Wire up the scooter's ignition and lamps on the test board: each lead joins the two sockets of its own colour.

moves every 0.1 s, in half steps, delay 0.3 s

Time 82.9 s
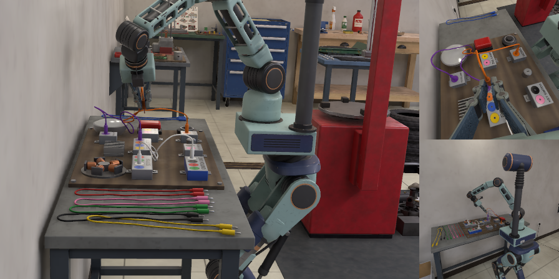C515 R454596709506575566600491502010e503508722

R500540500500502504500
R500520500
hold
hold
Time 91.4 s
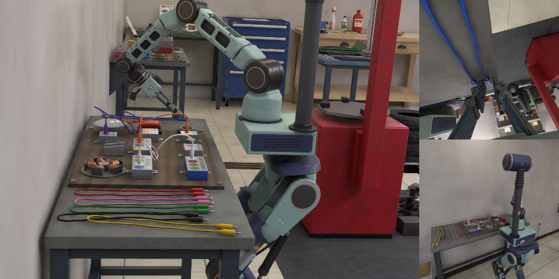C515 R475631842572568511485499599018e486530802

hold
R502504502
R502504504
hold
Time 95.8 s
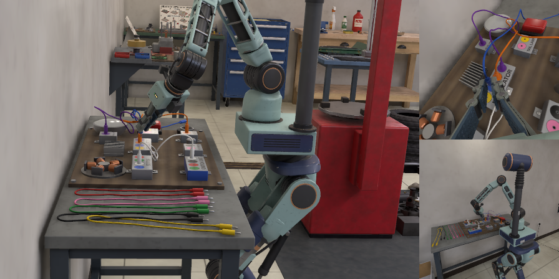C515 R457612699452574547569499572010e505502731

hold
hold
hold
hold
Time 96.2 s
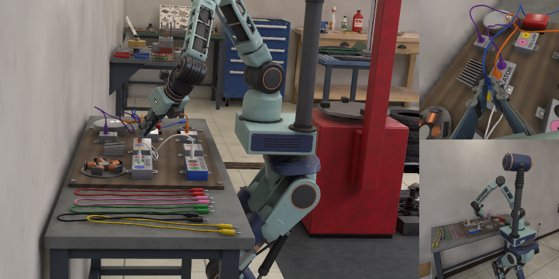C515 R457615699451574547570500572010e504503730

hold
hold
R496506502500500502500
R494510503500500504500
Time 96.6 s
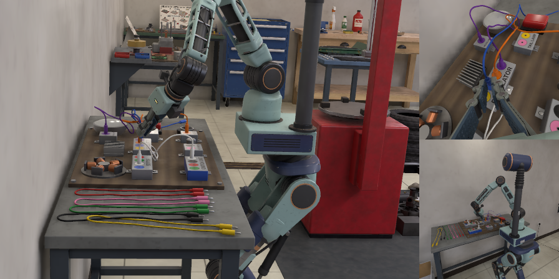C515 R457614700451574547570500572010e504503730

R496510504
R498508502
R500510502
R500512500
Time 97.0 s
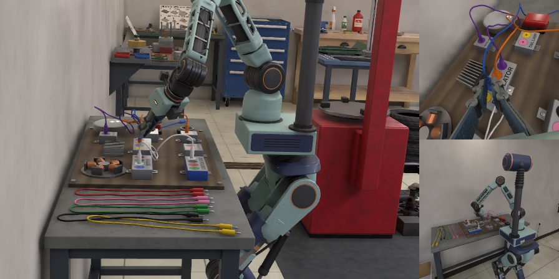C515 R456616700450573547570501572010e504504729

R500512500
R500514500
R500516500e488510499
R498518500
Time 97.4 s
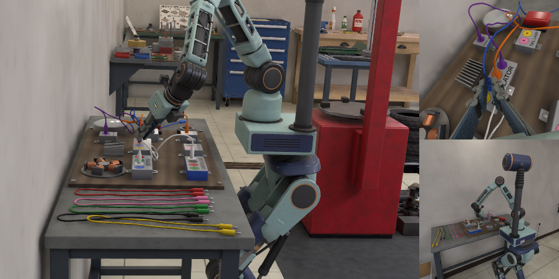C515 R456618700450573547570501572010e503505728

R498520500
R500522500
R500524500
R500526498
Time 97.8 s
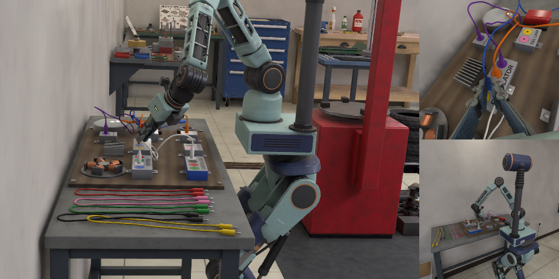C515 R456619700449572548570501572010e501506728

R498520500
hold
hold
R500510500
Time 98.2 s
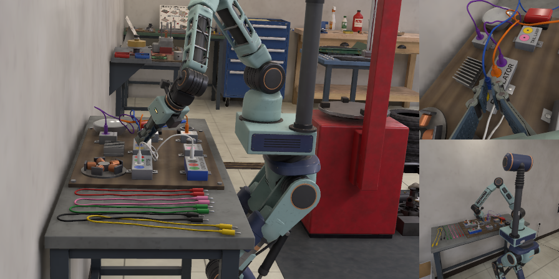C515 R456621700449571548570501572010e500507726

R500502500496500496510
R500500500496500496507
hold
hold
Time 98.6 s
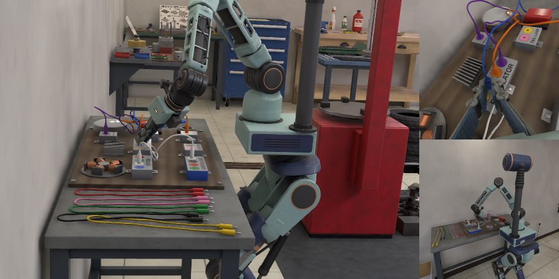C515 R456621700449572548570501572010e500507726

R502496498
R511480491
R520460484500498498500
R526440477501494492500
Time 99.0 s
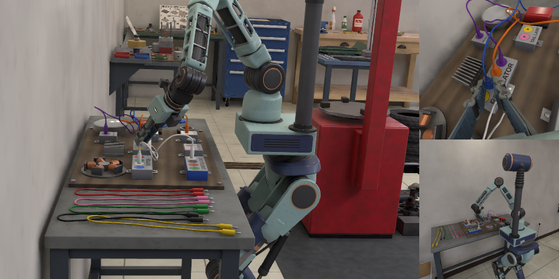C515 R456621700450573547570501572018e501507728

R529424475501490486500
R528412481502484480500e542464542
R527414491503480474500
R523432514503478470500
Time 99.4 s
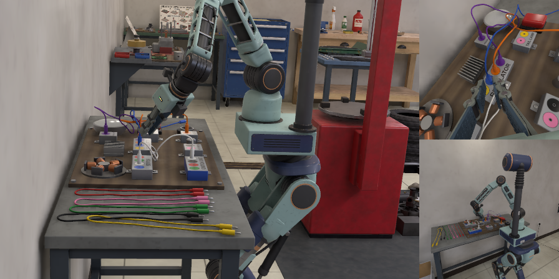C515 R461610696452575545567498574018e506503730

R518454540503478470500
R511478567503478470500
R507496585503478470500
R505504593503478470500
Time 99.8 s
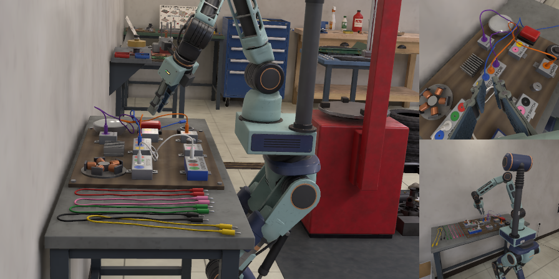C515 R466594697461583540554485583018e516495740

R505504595503478470500
R505504595503478470500
R505504595505476468500
R505504595505476468500
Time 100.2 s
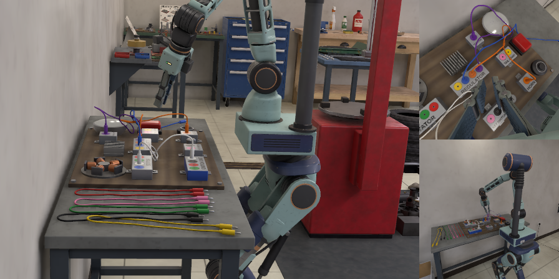C515 R468593715474590536535474590018e532489750

R505506595503476470500
R505506595503476470500
R504506597505476470500
R505506595505478470500
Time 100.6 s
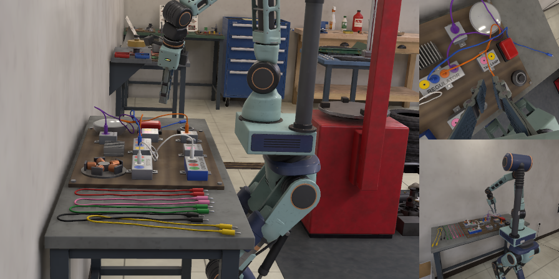C515 R469594736490593534512467594018e542487753

R505506595505478468500
R503506595505476468500
R503506593505478470500
R505506593503478470500
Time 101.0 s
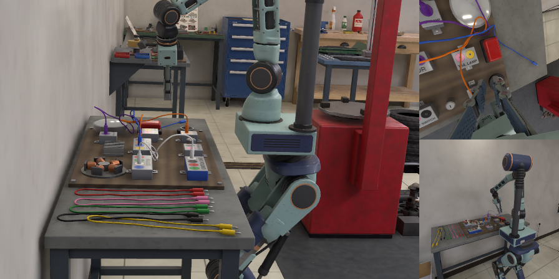C515 R471595756505594535488466593018e541487754

R505506595503476470500
R505506593505478472500
R505506593505478470500
R503508593505478470500e456514538
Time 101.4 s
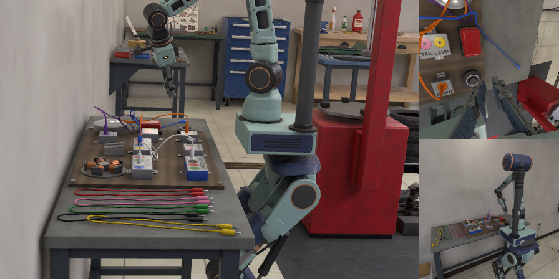C515 R471596777520590538465470589018e533488759

R503510593505476470500e458516542
R503512591503476470500
R504522583503478470500
R503548571505478472500
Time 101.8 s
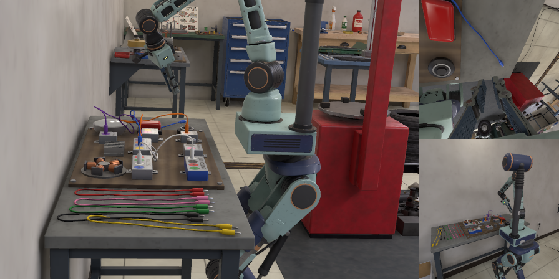C515 R472598797533583545445479581018e524491766

R501570552505480474500
R499582530504482478500
R497580512502486484500
R498562500501490490500
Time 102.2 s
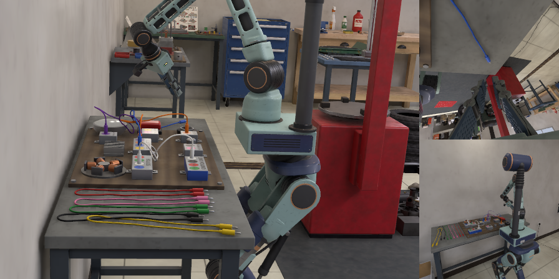C515 R473605814543574552429492570018e513496775

R498544498500494496500
R500522498
R500508500500500500500
R500500500
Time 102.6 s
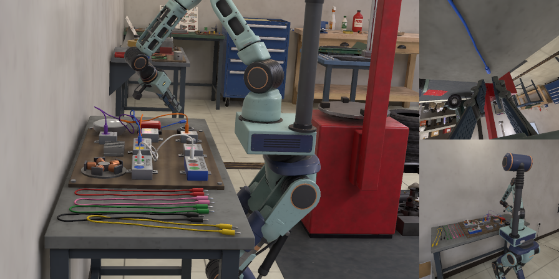C515 R473621816546568557422500563018e498505780

hold
hold
hold
R507512511
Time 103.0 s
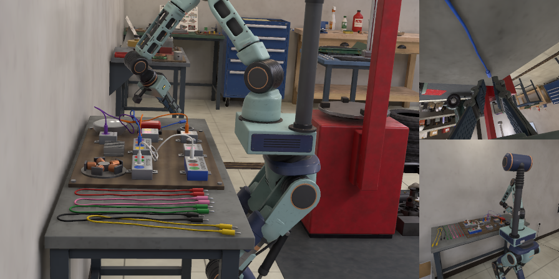C515 R473622816546568557422500563018e496507781

R516524520
R520530524
R518526522
R514524518
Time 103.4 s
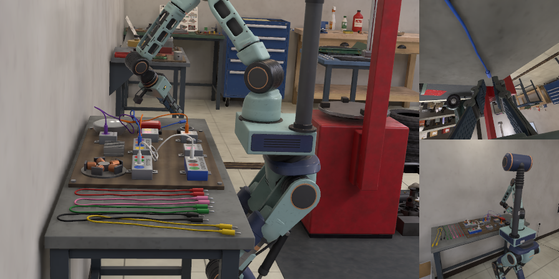C515 R474624818546568557422500563018e496507781

R513522515
R511520513
R509516511e497508514
R503510506
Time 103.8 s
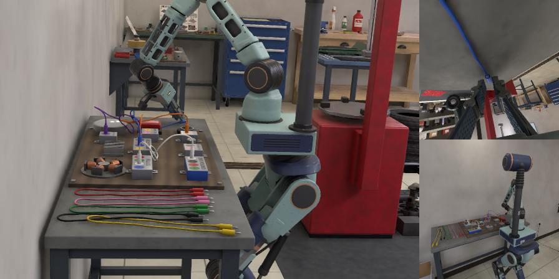C515 R478630822546568557422500563018e495509784

hold
R502504502500498500483
hold
hold
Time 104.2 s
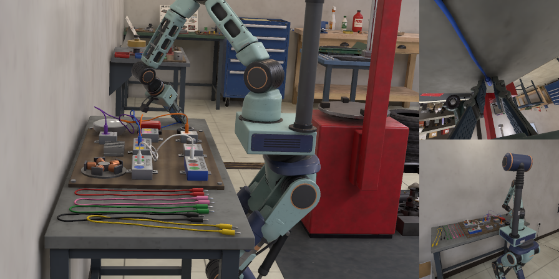C515 R479632824546568557422500563018e494511786

hold
hold
hold
hold
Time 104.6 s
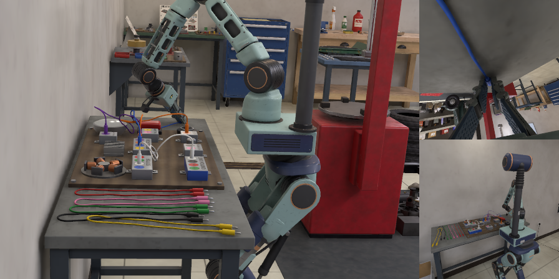C515 R479632824546568557422500562011e494510786

hold
R500482502499502506500
R500454502497506510500
R502426500495508512500
R502410500495508514500
R502398498494510518500
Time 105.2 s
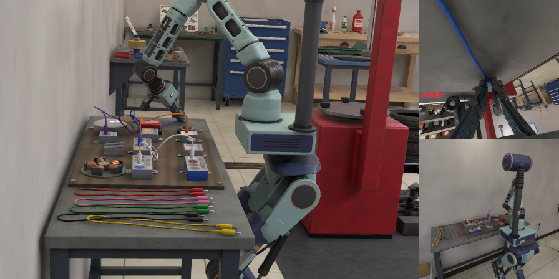C515 R479629824545570556423498563011e496509785

R503396492494512518500
R497400474494514521500
R489416449492514523500
R484442422492514523500
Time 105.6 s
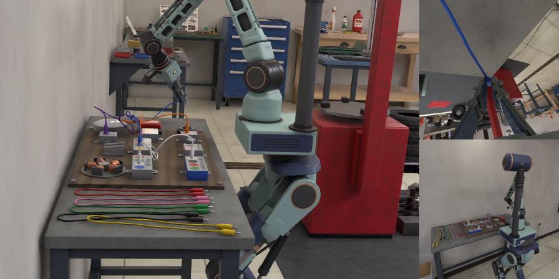C515 R480609824539577550428492569011e513497779

R480468403492514523500
R476486395492512521500
R477496393490512519500
R477500393490512519500
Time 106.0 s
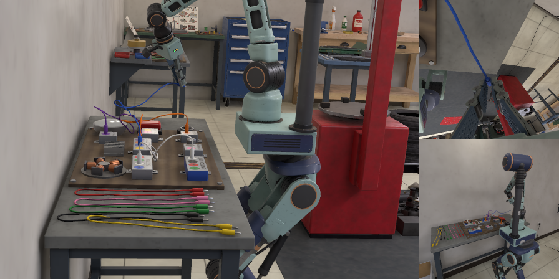C515 R477594811529586542437484576011e529489767

R477502393492512521500
R477500393492512521500
R475500391490512521500
R477500389490512521500
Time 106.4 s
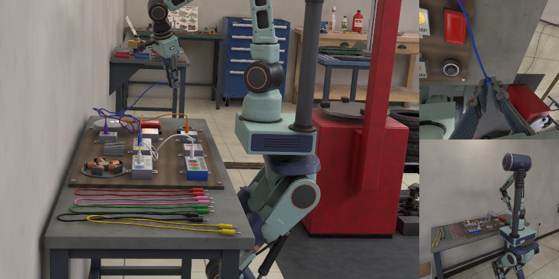C515 R472592788519592535447479582011e536488760

R479500391490512521500
R481500392490512521500
R483500392492512521500
R485500390492512521500
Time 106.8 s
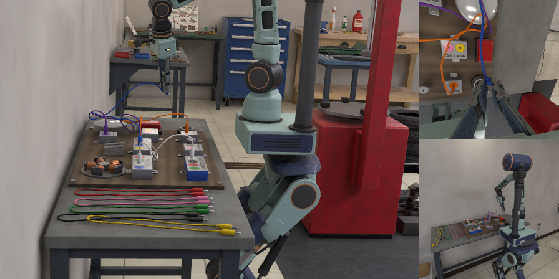C515 R467592764506596529459476588011e540487756

R487500388490514521500
R491500391490514521500
R493500391490512523500
R497500389490512523500
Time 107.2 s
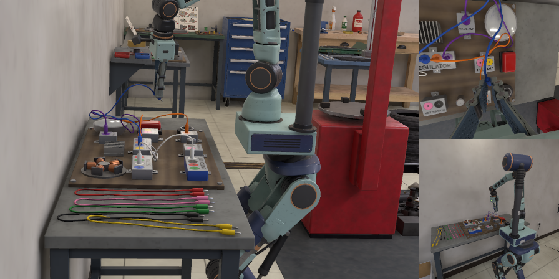C515 R463592741493597524471475592011e542487754

R499500389490512523500
R501500392490512523500
R503500390490514523500e452508495
R503500392492514523500
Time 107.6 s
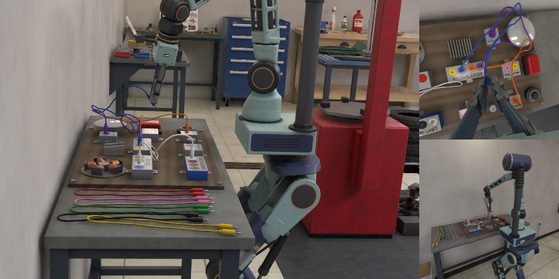C515 R462592717479596519485477596011e540487753

R503502392490514523500
R505502392490514523500
R503500392492514523500
R501502390492514523500
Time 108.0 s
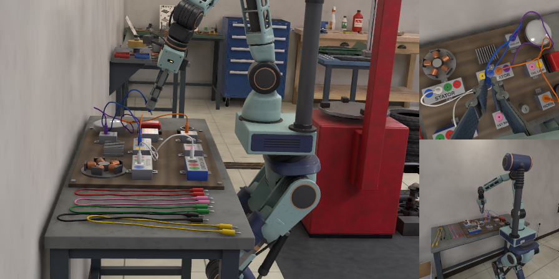C515 R462592693464592517498481598011e529489751

R501502392490514523500
R503506392489512525500e460544416
R502516400491512525500e467550410
R500542416492512521500
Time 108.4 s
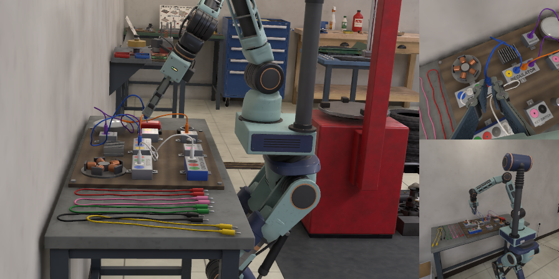C515 R463592669450585516511488599011e515495739

R502568436492510517500
R499580466495506514500
R499578488497502510500
R500560500498500504500
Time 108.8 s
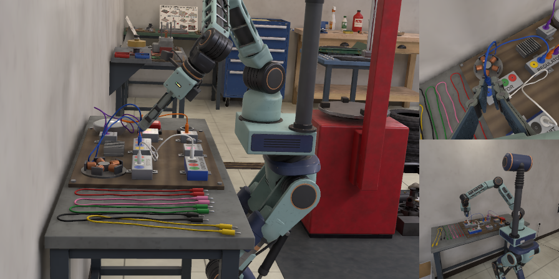C515 R463598649438577517522496598011e508506719

R500542502498500502500
R500520502
hold
hold
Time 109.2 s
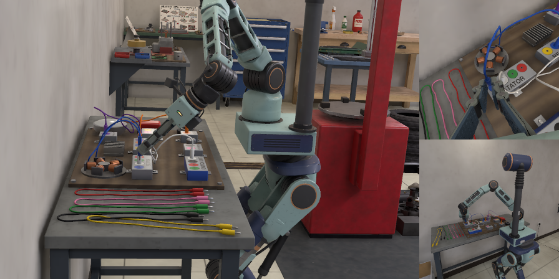C515 R463613645434573516524500597011e506514708

hold
R498504504
R497510508
R497512506
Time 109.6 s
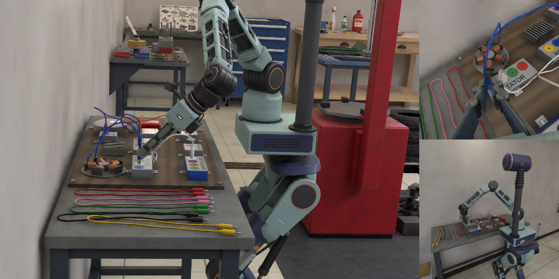C515 R463615646434573516524500597011e505515708

R500510502e490508497
R500508500
R500510500
R500512500
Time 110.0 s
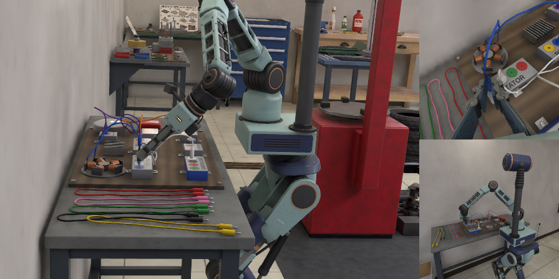C515 R463617647434573516524500597011e505515708

R500514500
R500516500
R500520500
R500522500
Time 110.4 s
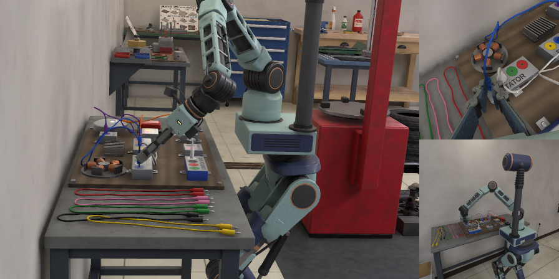C515 R463618647433573516524500597011e504517707

R500526500
R500528500
R500526500
hold
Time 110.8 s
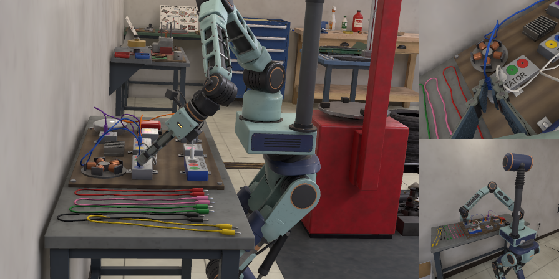C515 R463620647432572516524501597011e504518706

hold
R500512500501500494500
R502502502501500494510
R502500502500500496507
R500498502
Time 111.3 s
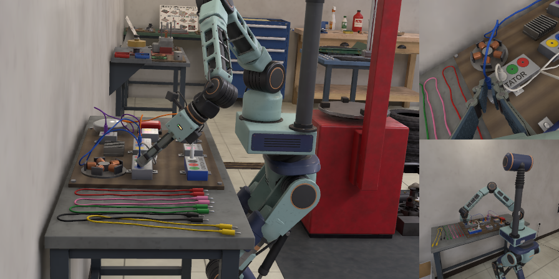C515 R463621647432571516524501597011e504518705

hold
R500496498
R513482495500500498500
R525462492
